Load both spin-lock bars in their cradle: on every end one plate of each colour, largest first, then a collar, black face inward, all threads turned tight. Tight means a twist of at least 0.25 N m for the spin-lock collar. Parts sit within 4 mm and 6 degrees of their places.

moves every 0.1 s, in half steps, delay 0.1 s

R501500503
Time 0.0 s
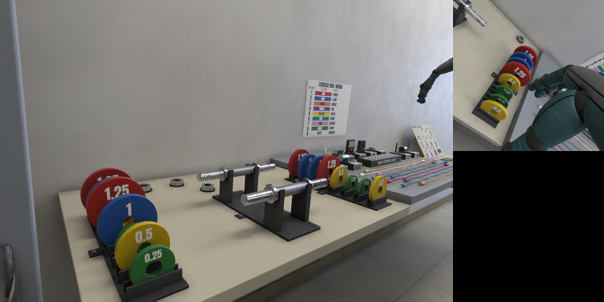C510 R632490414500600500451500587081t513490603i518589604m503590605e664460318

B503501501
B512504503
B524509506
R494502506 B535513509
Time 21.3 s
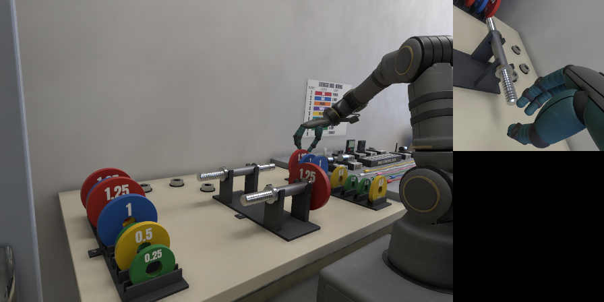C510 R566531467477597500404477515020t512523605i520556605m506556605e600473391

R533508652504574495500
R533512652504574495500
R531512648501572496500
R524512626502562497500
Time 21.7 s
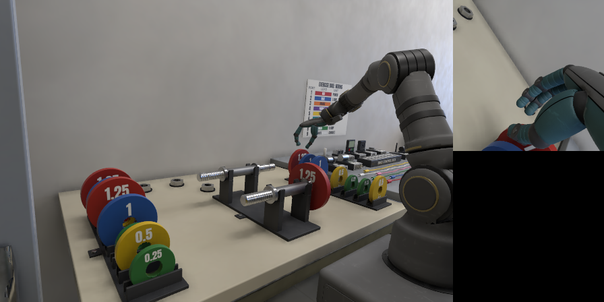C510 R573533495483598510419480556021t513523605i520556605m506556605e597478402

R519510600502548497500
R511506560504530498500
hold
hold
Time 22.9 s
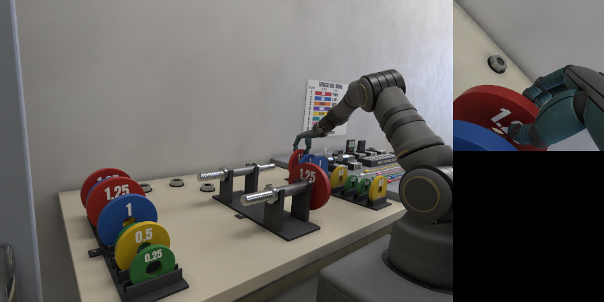C510 R577547515489598515442481579021t513522605i520556605m506556605e592488413

hold
hold
hold
Rt500505500i500495500m500495500
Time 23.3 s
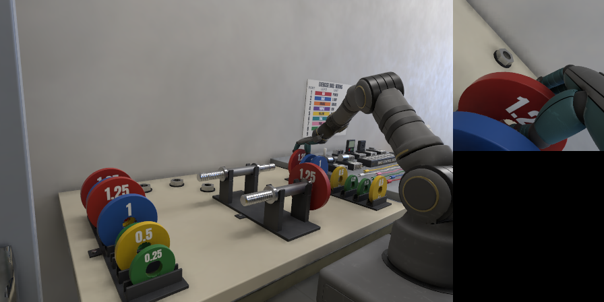C510 R577552515489598515442481579020t513523604i520556605m506556605e592488414

hold
Rt500505500i500494500
R500500500t500499500i500494500m500495500
Rt500499500i500494500m500495500
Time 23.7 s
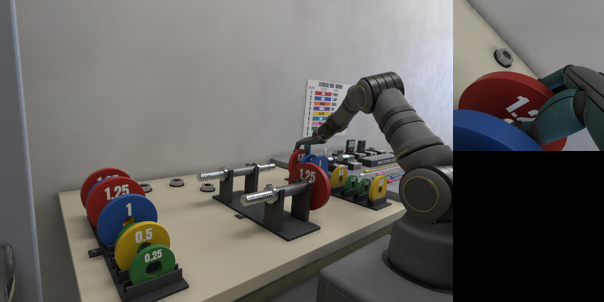C510 R577552515489598515442481579013t513526605i520551606m506551605e593488414

Ri499499499m500495500
Rt501509498i499496498m500498499
Rt502521493i498492496m499495496
Rt503530487i497487495m499490494
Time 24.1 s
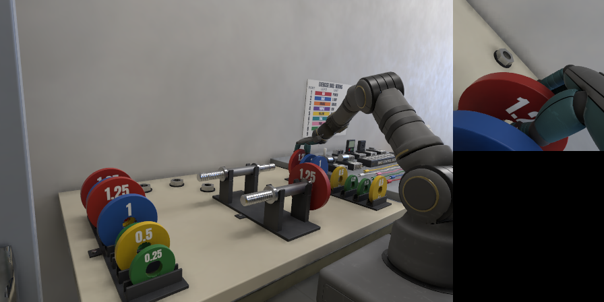C510 R577552515489598515442481579010t513526605i520549605m506549606e593488414

Rt503529487i497485494m499488493
hold
Rm499487493
R500494500
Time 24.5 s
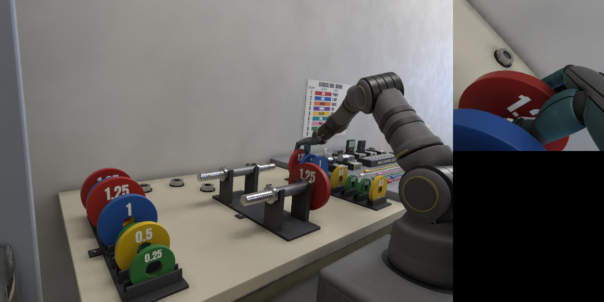C510 R577552515489598515442481579007t513529604i521548605m506549605e593488414

R500490500
R500486500
R501480498502500501500
R501478498503500502500
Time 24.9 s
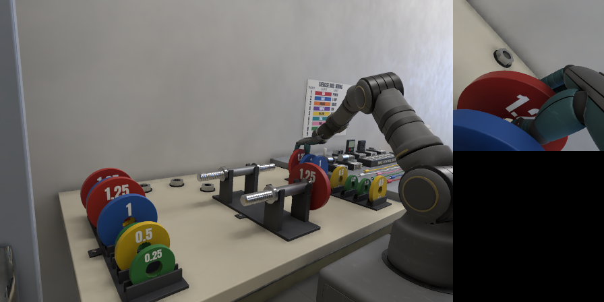C510 R577552515489598515442481579007t514528604i522548605m508548604e593488414

hold
hold
R502482497
hold
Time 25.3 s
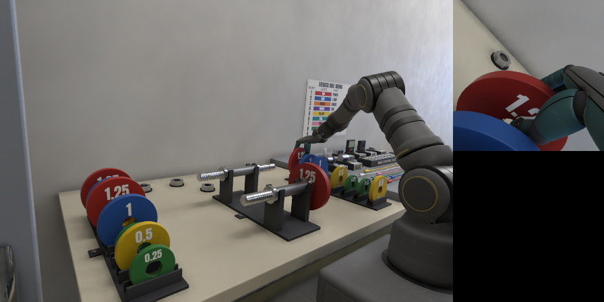C510 R577551515488598516442480579007t513528604i522548605m508548604e593488414

hold
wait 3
R501490496
Rt504528486
hold
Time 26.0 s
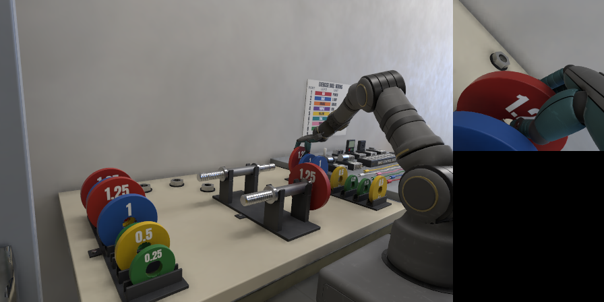C510 R577550515488598517442479579007t513528604i522548605m508548604e593487413

hold
R501472496503500502500
R497456490506496505500
R480452473506484505500
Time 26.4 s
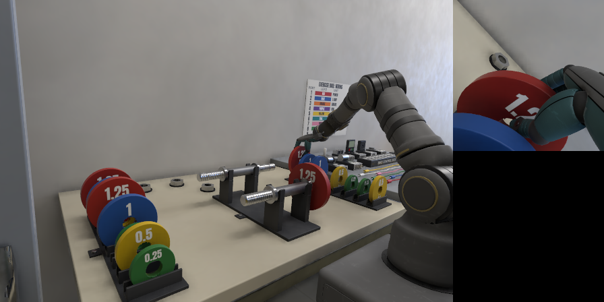C510 R577548515487598518442478579007t514528604i522548605m508548605e593487413

R461466455505468504500
R440482439502454501500
R430492429499446502500
R429496424499444502500
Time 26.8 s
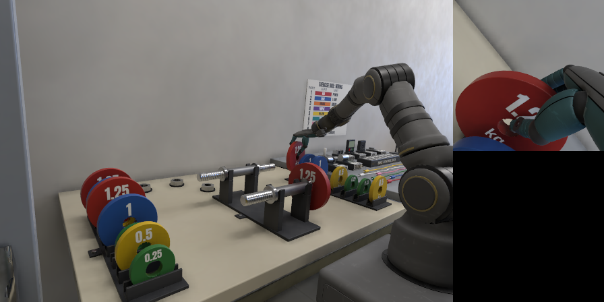C510 R567544505481597516425475561007t514528604i522548605m508548605e595483409

R435496423499444502500
R451494435500444500500
R466496448499442502500
R478494459499442502500
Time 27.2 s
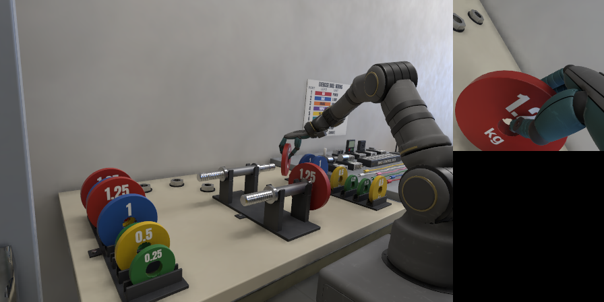C510 R557544494477597510410475536007t514528604i522548605m508548605e595483408

R483496463497442500500
R483494463498442499500
R484494461498442499500
R485494459500442500500t504528487i496487494m496486492
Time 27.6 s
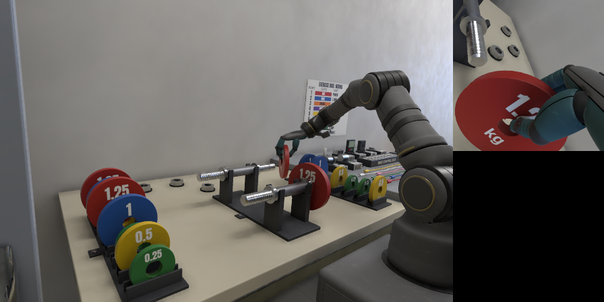C510 R553545486475597499403475497007t514528604i522548605m508548605e594488414

R483494458499442502500
R485494459499442502500
R484494461497442500500
R485494462498444499500
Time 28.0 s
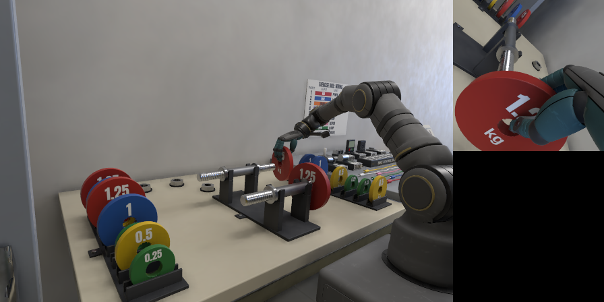C510 R551545480476597491409475467007t514528604i522547605m508548605e594492418

R486494465498450499500
R490494476500466500500
hold
R501492496
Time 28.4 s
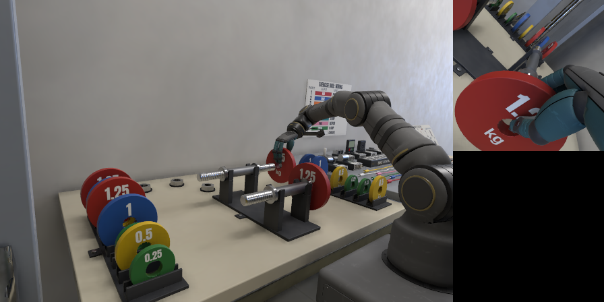C510 R548545474480597485422475443007t514528604i522547605m508548605e591498422

hold
hold
R488490489500506500500e489484487
R477490481499510502500
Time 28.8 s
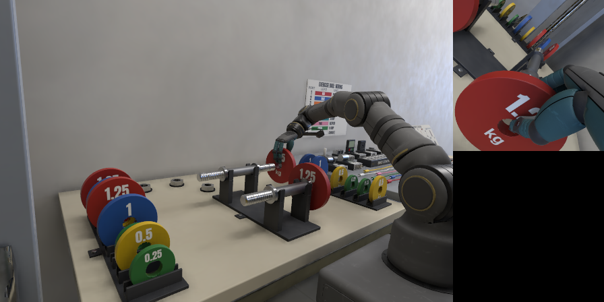C510 R548545474480597485421475444007t514528604i522547605m508548605e590498422

R474490478
R482490484
R490492490500502500500t505528487m496486492
R493492493
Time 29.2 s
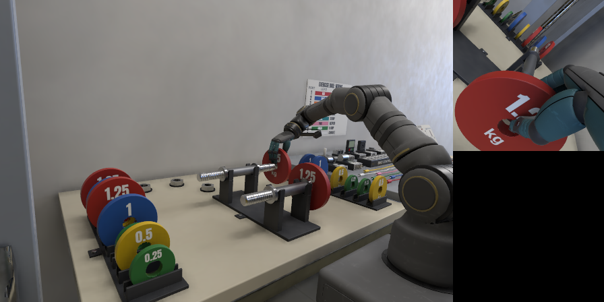C510 R544545471478597485420474447007t514528604i522547605m508548604e589494419

R491492491i496489495
R489492492
R485492489
R489494492
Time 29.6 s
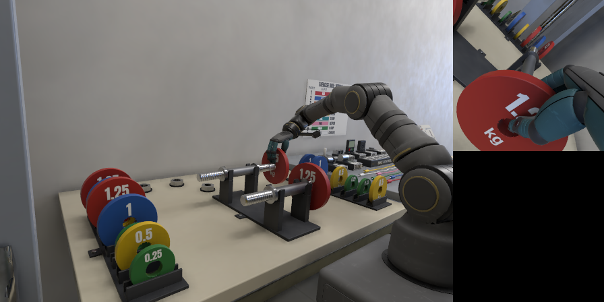C510 R542545470478597485419474447007t515527604i521547605m507547604e588493418

R491494491
Rm497489493
hold
R495494496
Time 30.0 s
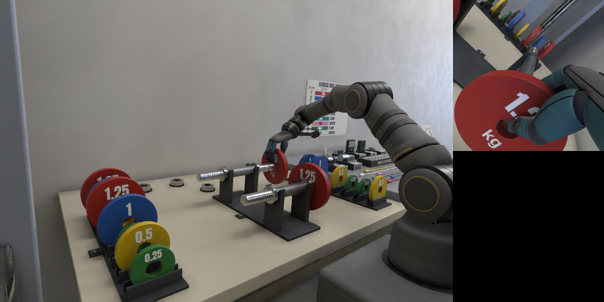C510 R541545469479597485419474447007t515527605i521547605m506546604e588493417

Rt503530486i497489496m499491495
Rt503528487i497491496m499493496
Rt502524490i498492497m499494497
R494494498t501522492i498494498m499496498
R494494498t501520493m500497499
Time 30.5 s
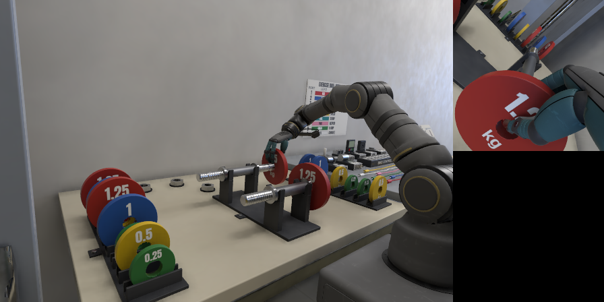C510 R541545469479597485419474447008t515526605i520547605m504546604e588493417

Rt501519493i499496498m501498499
Rt501519494i499496499m501498499
Rt500517494
Ri499496499
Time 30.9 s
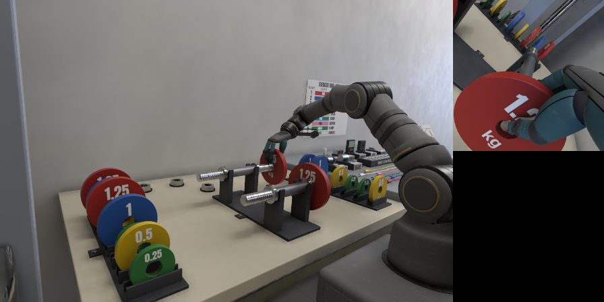C510 R540545468478596485419474447010t514526605i520548605m505548605e588493417

hold
Rt501516495
R501492498
R500482497t501517495m499495498
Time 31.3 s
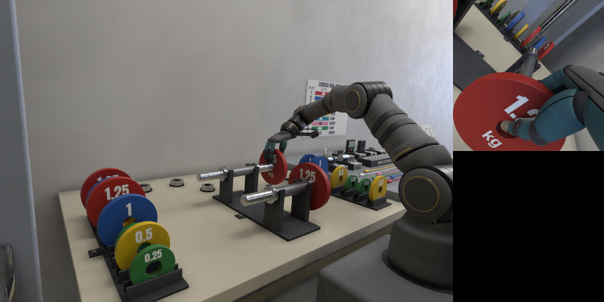C510 R541545468478596485419474447010t513525605i520548605m505548605e588493417

R496470495
R483466485
R470474476t501518493m500495497
R455486467
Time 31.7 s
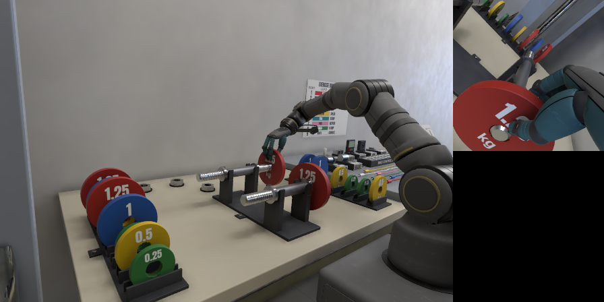C510 R539541467478597485419474447011t513525605i521549606m504549605e588491416

R448496460
R445498457
R449498461
R466498473
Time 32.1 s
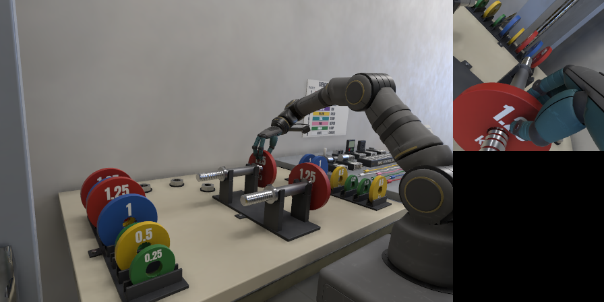C510 R530540460479597485419474447011t512527604i521549606m505550605e586488412

R485500487t501512496i499495498m500494497
Rt500505499i500499499m500498499
R495500496t500501500i500502500m500501500
Rt501500500i500503501m500503501
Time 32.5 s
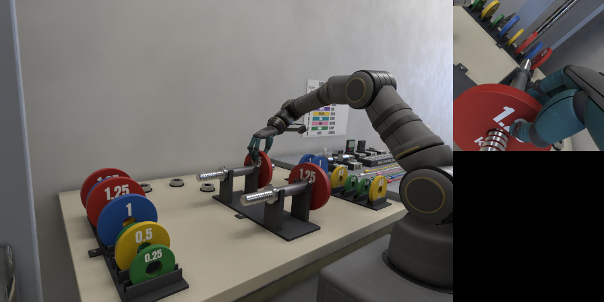C510 R527540458478597486419474447013t512524605i521549605m505549605e585487410

Rt501500500i500503501m500504501
Rt501501499i500504500m500504500
Rt501498499i500507500m500506500
hold
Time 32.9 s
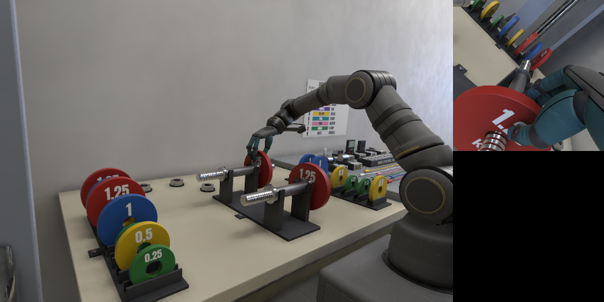C510 R526540458478597486419474447020t512520605i521552606m505553605e585487410

Ri500504500
Rt501501500
Rt501501500
hold
R502500501t501502500
Rt501502500
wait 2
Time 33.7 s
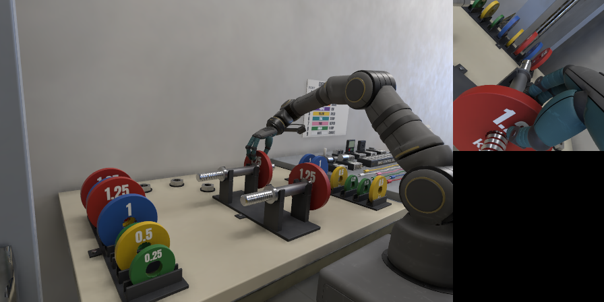C510 R526541458478597485419474447025t513520604i521557606m505557605e584487410

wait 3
R500500503
hold
hold
R500500500
hold
hold
R500470500
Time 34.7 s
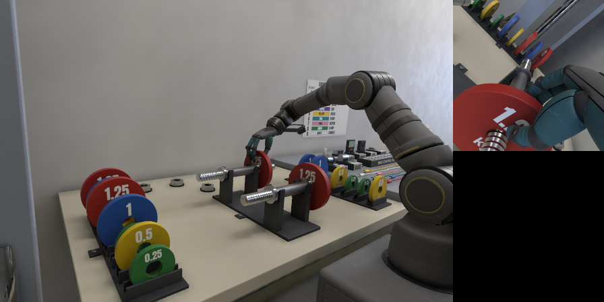C510 R526541458478597485419474447024t513520604i521557606m505557605e584487410

R502442501500502500500t500501501
R510430500500516497500t499501501
R521442498500534493500
R531458498498554489500t499500500
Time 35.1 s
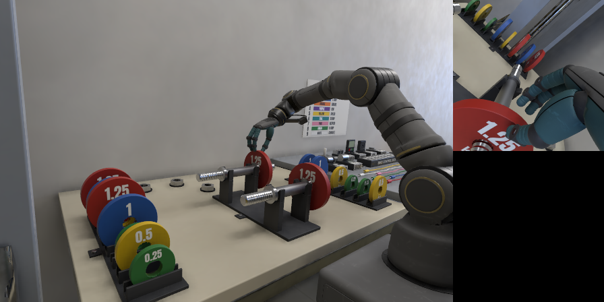C510 R527532458479597487416475452024t513521605i521557606m505557605e585486408

R538474498498566489500t500501500
R541482498497572488500
R544486497498572486500
R544486497498572486500
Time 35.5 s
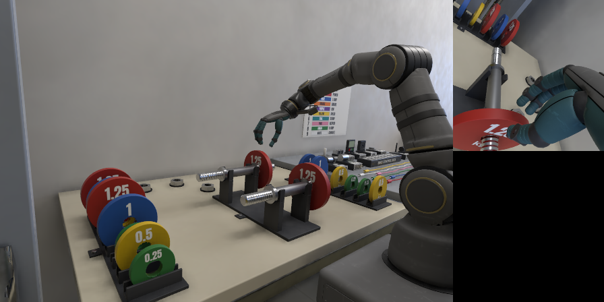C510 R535527458483598494402482495023t513522605i521557606m505557605e593474392

R543486499498572486500
R542486501498574486500
R542486501498574486500
R542486501498572486500
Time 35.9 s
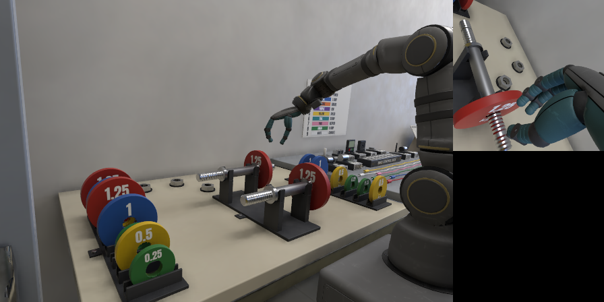C510 R543525458490599499409491540023t513522605i521557606m505557605e601470378

R540486499498572486500
R538486498498570486500
R534488500499562487500
R523492502499542492500
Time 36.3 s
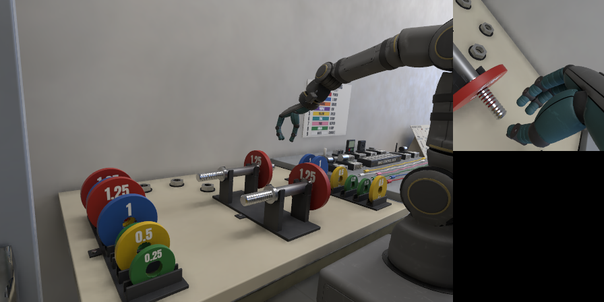C510 R550523457497600500431498572023t513522605i521557606m505557605e604470371

hold
R503498502
hold
hold
B500504500
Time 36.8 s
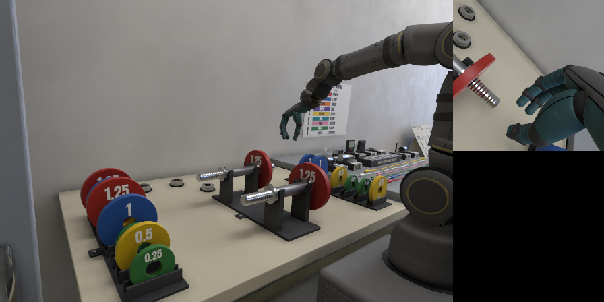C510 R552522457500600500441500581023t513522605i521557606m505557605e605470368

B500515500
B499530500
B498543499
B498553499
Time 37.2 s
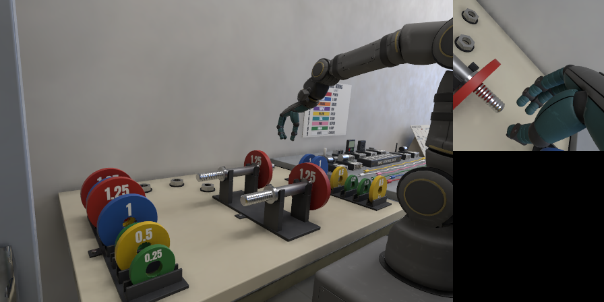C510 R545522452500600500441500581023t513522605i521557606m505557605e596470361

B498558500
B498557500
B498551499
B499541499
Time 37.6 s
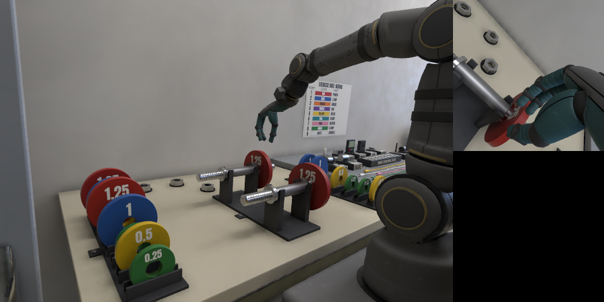C510 R526522437500600500441500581023t513522605i521557606m505557605e578470347

B499527500
B499512500
hold
hold
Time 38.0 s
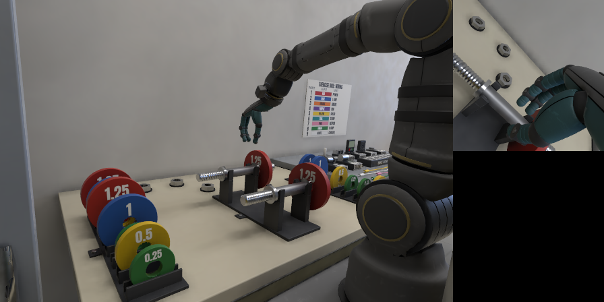C510 R519522431500600500441500581023t513522605i521557606m505557605e572470342

hold
hold
R475504487502500501500m500499500
R445510470503500502500i499499500
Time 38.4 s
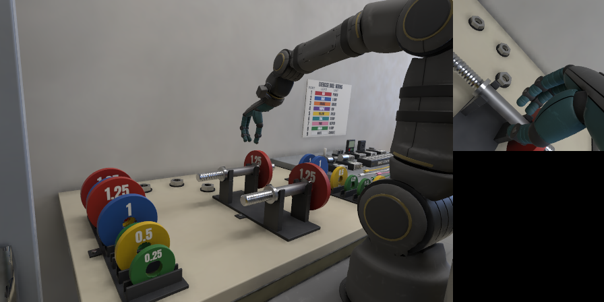C510 R519522431500600500441500581023t513522605i521557606m505557605e572470342

R407516448506500505500
R383520433508500506500
R367522424510500507500
R361524422508500506500
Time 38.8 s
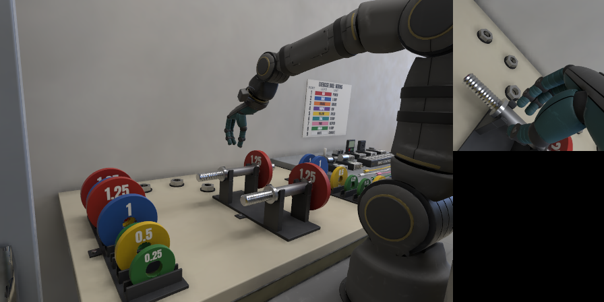C510 R502525422497600504441495581022t513522605i520556606m505557605e571470341

R360524421509500509500
R358524420509500509500
R361524419509500509500
R360522421509500509500
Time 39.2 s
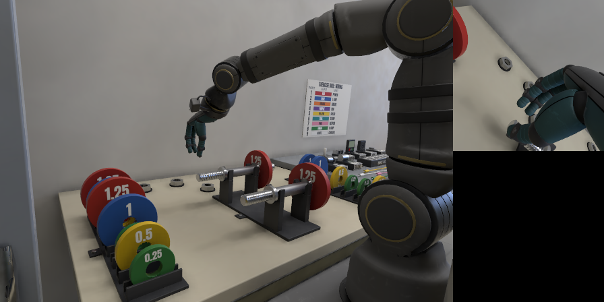C510 R480529409494599509441489580022t513522605i520556606m505557605e566470345

R361522422509500509500
R367522424509500509500
R386520435509500509500
R412516451
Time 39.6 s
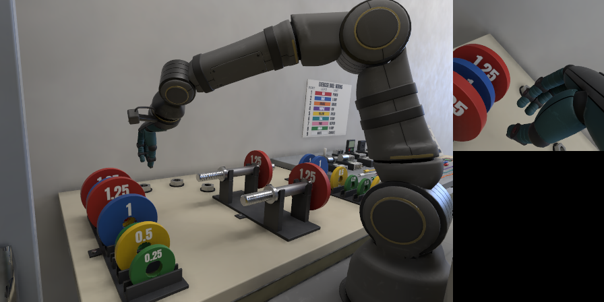C510 R454533395490598514442483579022t513522605i520556606m505557605e552474355

R448508473504500505500
R478504489
hold
hold
